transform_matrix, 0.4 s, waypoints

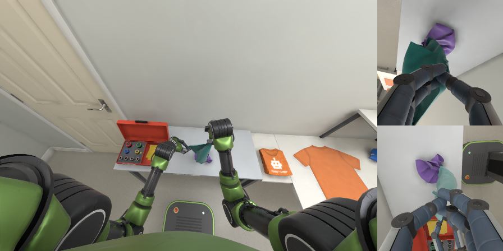R 469 -87 317, -1 3 -100, -100 -5 1, 0, tips 0 1 144, 12 5 148, -12 -3 144. L 466 45 207, 22 -56 -80, 92 39 -2, 0, tips 0 3 145, 12 0 146, -12 -3 148. Base. Camera 106 7 951, 59 5 -81, 8 -100 0
right matrix: 0.047 -0.999 -0.007 0.469 -0.999 -0.047 0.027 -0.087 -0.027 0.005 -1.000 0.317; gripper: 0.000; thumb: 0.000 0.001 0.144; index: 0.012 0.005 0.148; middle: -0.012 -0.003 0.144
left matrix: -0.320 0.921 0.225 0.466 0.729 0.390 -0.563 0.045 -0.606 -0.016 -0.795 0.207; gripper: 0.000; thumb: 0.000 0.003 0.145; index: 0.012 0.000 0.146; middle: -0.012 -0.003 0.148
base: 0.000 0.000 0.000

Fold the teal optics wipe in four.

right matrix: -0.068 -0.998 -0.006 0.468 -0.996 0.068 0.061 -0.135 -0.060 0.010 -0.998 0.303; thumb: 0.000 0.027 0.125; index: 0.012 -0.022 0.132; middle: -0.012 -0.020 0.133
left matrix: -0.281 0.954 0.105 0.465 0.851 0.298 -0.433 0.028 -0.444 -0.033 -0.895 0.235; thumb: 0.000 -0.017 0.133; index: 0.012 0.015 0.138; middle: -0.012 0.016 0.138
